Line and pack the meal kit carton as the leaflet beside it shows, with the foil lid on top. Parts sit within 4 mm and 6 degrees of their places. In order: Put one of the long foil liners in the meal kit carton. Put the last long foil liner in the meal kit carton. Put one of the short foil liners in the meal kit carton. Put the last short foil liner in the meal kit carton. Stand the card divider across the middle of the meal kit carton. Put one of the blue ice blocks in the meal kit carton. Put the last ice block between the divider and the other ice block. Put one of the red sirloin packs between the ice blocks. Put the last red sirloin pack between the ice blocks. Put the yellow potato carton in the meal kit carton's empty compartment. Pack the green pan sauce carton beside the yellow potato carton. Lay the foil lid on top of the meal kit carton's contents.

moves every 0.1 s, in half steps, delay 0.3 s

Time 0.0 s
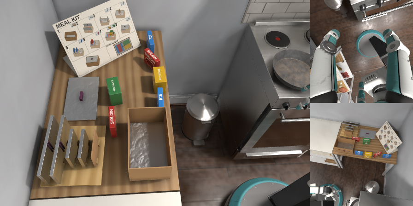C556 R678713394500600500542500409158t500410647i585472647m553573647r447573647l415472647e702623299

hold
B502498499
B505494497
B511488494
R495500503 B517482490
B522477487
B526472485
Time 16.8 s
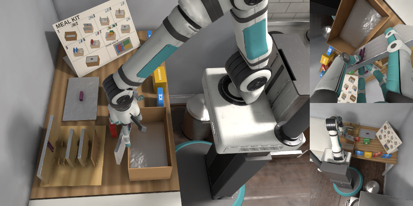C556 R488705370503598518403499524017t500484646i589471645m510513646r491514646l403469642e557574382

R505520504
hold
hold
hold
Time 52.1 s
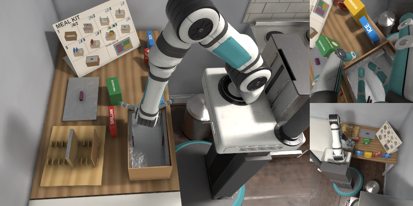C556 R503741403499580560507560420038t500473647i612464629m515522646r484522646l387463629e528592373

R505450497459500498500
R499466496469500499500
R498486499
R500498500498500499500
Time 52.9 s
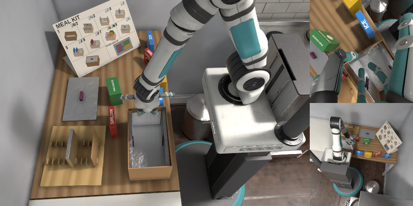C556 R503729401501594533508533406038t500473647i612464629m515522646r484522646l387463629e546578386

R439504475491536502500
R416508466489548501500
R401510460489556503500
R398510458488560505500
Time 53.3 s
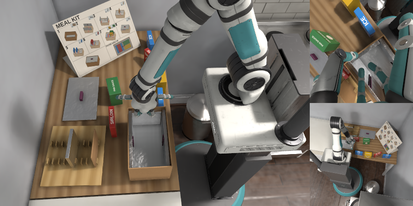C556 R498729399503595531499531405038t500473647i612464629m515522646r484522646l387463629e545579386

R398510457488560507500
R398508457489560509500
R400508457491560510500
R400510457491560510500
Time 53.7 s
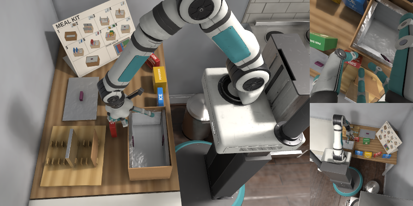C556 R477732389512597519457522412038t500473647i612464629m515522646r484522646l387463629e531587385

R398510458492560512500
R398510458494560513500
R402508458494560513500
R410508460496556513500
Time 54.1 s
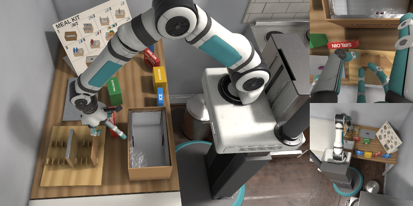C556 R453734378512599507421513441038t500473647i612464629m515522646r484522646l387463629e519599383

R421506465498548512500
R439504473499538510500
R457502483500526508500
R480500492501514504500
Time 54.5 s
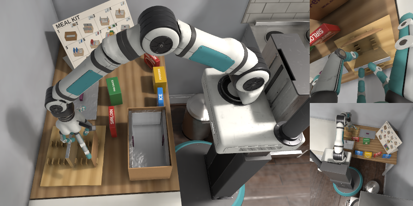C556 R432737368504600500402504481038t500473647i612464629m515522646r484522646l387463629e510611381

hold
hold
hold
hold
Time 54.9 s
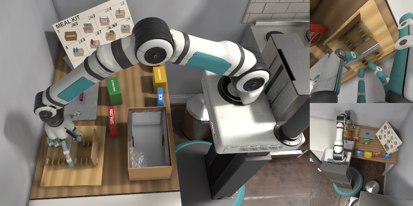C556 R423737365501600500400501498038t500473647i612464629m515522646r484522646l387463629e507618378

R501512502t500504500m498497500r501498500
R501526502t500505500m497496500r502497500
R501534502t500505500
R501532502499498502500t500505500m497496500r502497500
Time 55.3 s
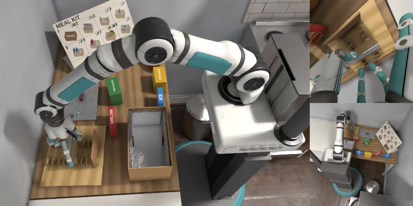C556 R423738365500600500400500498038t500473647i612464629m515522646r484522646l387463629e507618378

R503524503t500505500m497496500r502497500
R503512503t500505500m497496500r502497500
R503504503t500505500m497496500r503497500
R501500502t500505500m497496500r503497500
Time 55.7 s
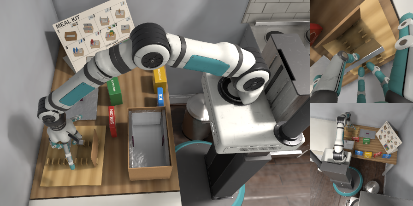C556 R423745365500600500400500497029t500479647i612464629m513518647r486519646l387463629e505622378

Rt500505500m497495500r503496500
Rt500502500m498497500r502496500
Rt500500499m500499499r502496500
Rr503496500
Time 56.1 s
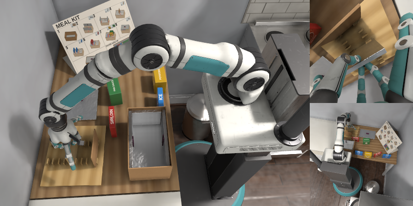C556 R423747365500600500400500497017t500485647i612464629m509513647r489515646l387463629e505623378

Rt500505498m498496498r501499499
Rt500510496i497501503m495493497r503496497l504501503
Rt500514493i495502504m493490494r504493494l506502505
Rt500514492i494502505m493489493r505491494l506502505
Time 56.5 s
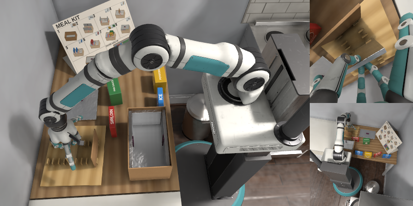C556 R423747365500600500400500497015t500485647i612464629m509513647r491512647l387463629e505623378

Rt500513493i494502505l506502505
Ri494502505l506502505
Ri494502504m495489494l506502504
Ri494502504l506502504
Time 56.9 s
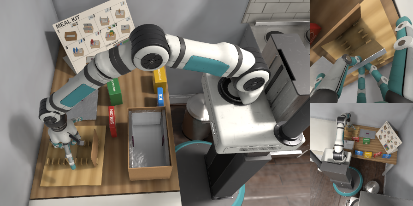C556 R423747365500600500400500497012t500487647i607465633m507512647r492512646l393465634e505623378

Ri493502504l506502504
R502494501i493502504m495488494l507502504
R502470501i494502504l507502504
R503442503i495501503r504491495l507502504
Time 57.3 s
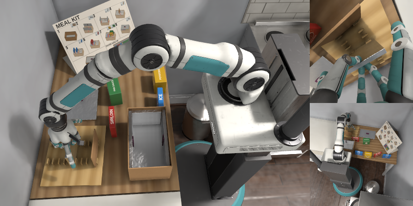C556 R423747365500600500400500497012t500487647i601467638m507512647r492512646l399467639e505623378

R510416503500504500500i495501503l506502503
R520404502500508500500i495501503
R539404497500514500500
R558412495498520499500
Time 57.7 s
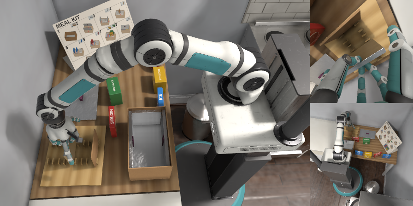C556 R423738365500600500400500497012t500487647i593470643m507512647r492512646l408470644e506619378

R581430493499530498500
R599450490501538498500
R608466487501540498500
R615476487500542500500
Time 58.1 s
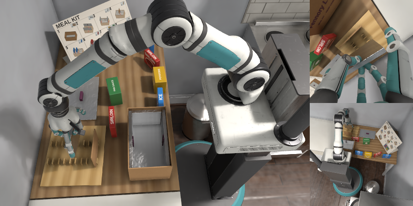C556 R433718364499600499401499510012t500487647i589471645m507512647r492512646l411471645e517602379

R616482489500544500500
R616482489499544498500
R616482489499544498500m496488493r503491495
R616482489499544498500
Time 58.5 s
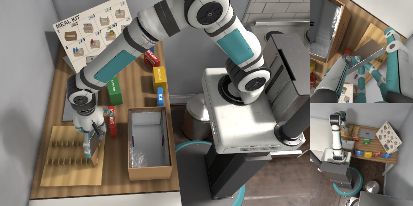C556 R454712361499600500407499537011t500487647i589471646m507512647r492512646l411471645e534586379

R617482487499544498500
R614482489501542498500
R603490490500538500500
R586502491498534499500
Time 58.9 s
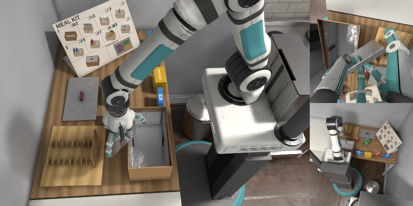C556 R483708358499600500428500570011t500487647i589471646m507512647r492512646l411471645e552576381

R554518495499522498500
R523528501
R506520502501502498500
hold
